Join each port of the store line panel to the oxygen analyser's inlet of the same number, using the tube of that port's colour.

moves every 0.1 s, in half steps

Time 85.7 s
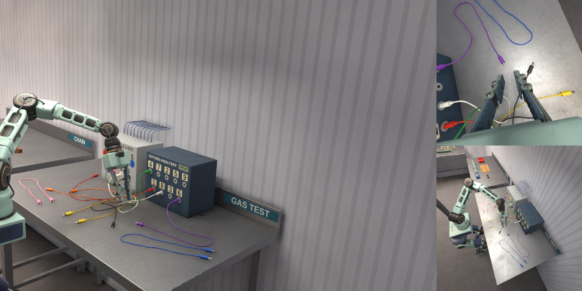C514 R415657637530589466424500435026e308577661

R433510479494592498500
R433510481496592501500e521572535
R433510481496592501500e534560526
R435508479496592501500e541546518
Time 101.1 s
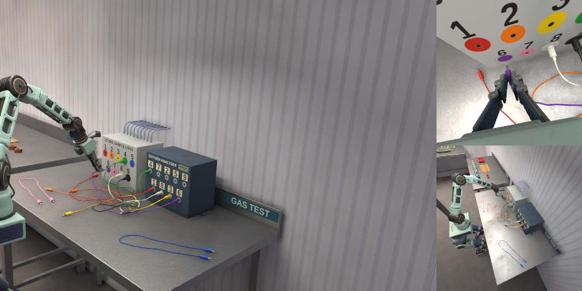C514 R360662735533586538576500435012e303556642

R510500509
R512502510
R511500512
R511500513
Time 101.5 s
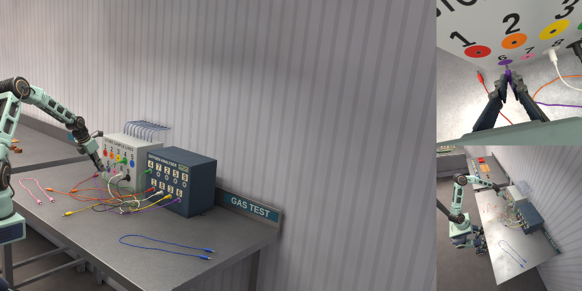C514 R363662738532587537576500435012e305557644

R514500517
R521500523
R529500531
R532500534
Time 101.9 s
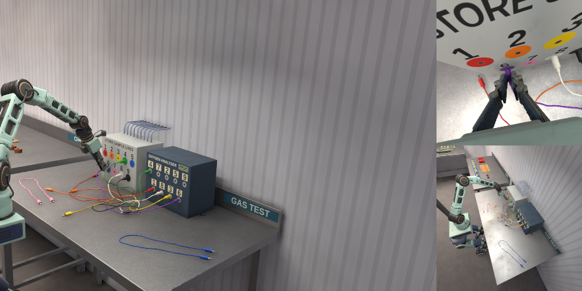C514 R365662741531588536576500435012e308560647

R532500534
R529500531
R525500528
R515500515
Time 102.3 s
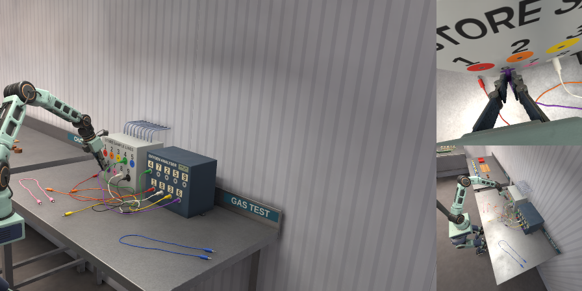C514 R366662742530589534576499435012e309562649

R503500503
R499498498
R497498495
hold
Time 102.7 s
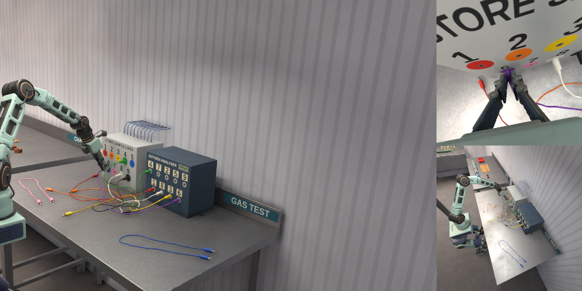C514 R366662742532587537576500435012e308560647

hold
R499498496500502500514
hold
hold
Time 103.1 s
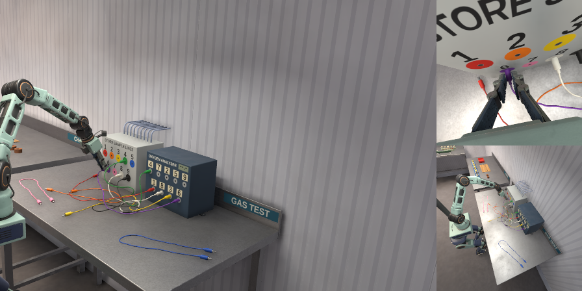C514 R366662741532587537576500434021e307559647

R496498499
R497496497
R497490495
R494478492
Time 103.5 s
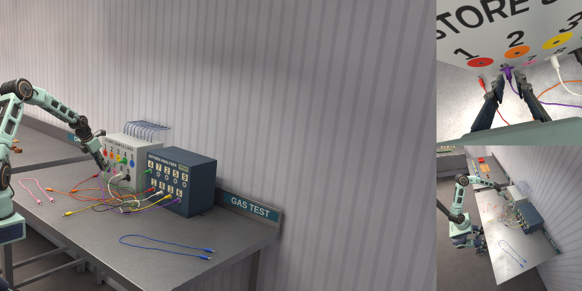C514 R365661740532587537576500434026e307559646

R486468483
R472464461498502499500
R459466438498510499500
R450484421500532500500e421478455
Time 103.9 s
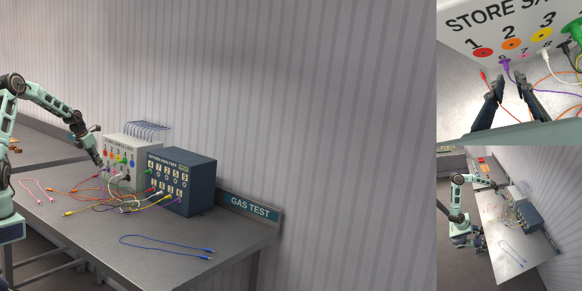C514 R359654732533587536573500432026e301552637

R446504414500556500500
R444514411498572499500
R447514408499584498500
R447514408499588498500
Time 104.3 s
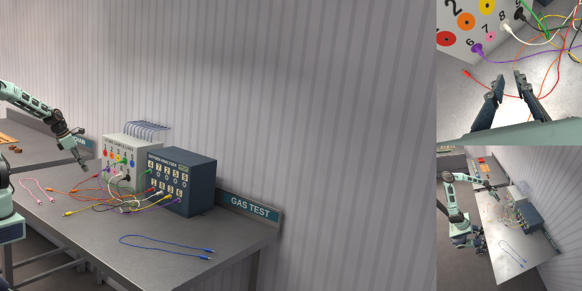C514 R348655713546587516532500405026e279555632

R445514409498590499500
R445514409498590499500
R445514409498590499500
R445516407496588499500
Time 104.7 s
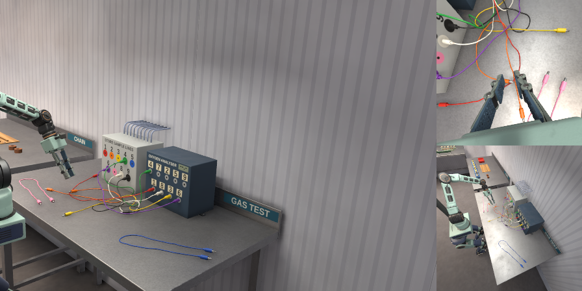C514 R336658693547587484467501406026e264564633

R449518410496586499500
R451526417498570499500
R458534430498550501500e477520500
R473534455498528501500
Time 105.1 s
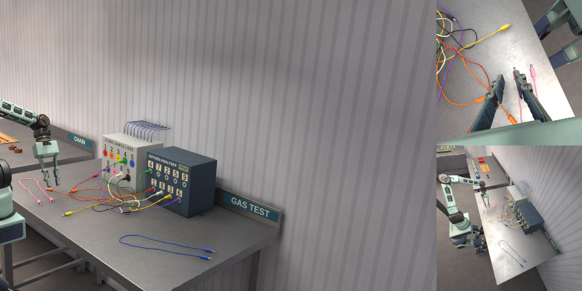C514 R326663675533587463425500434026e259569633

R492526485
R501516498500504500500
hold
hold
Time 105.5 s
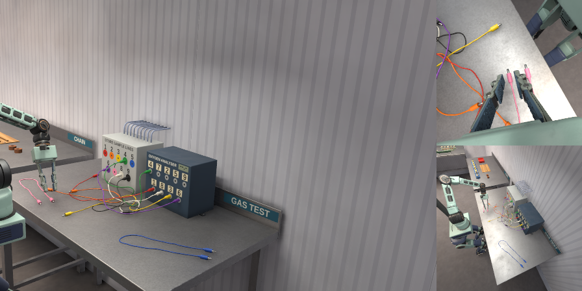C514 R325667673531587461422500438026e258571634

hold
R502522501
R503542503498498501500
R503548503
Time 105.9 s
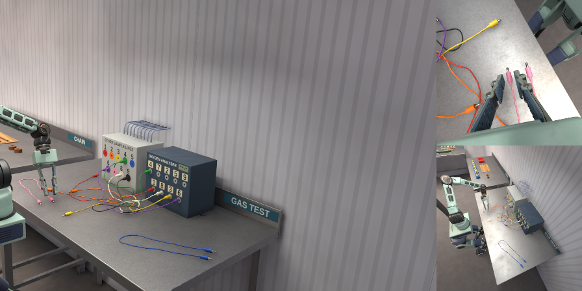C514 R326673673531586460422499437026e258573637

R501542502500500500474
R501524498
R500508500
hold
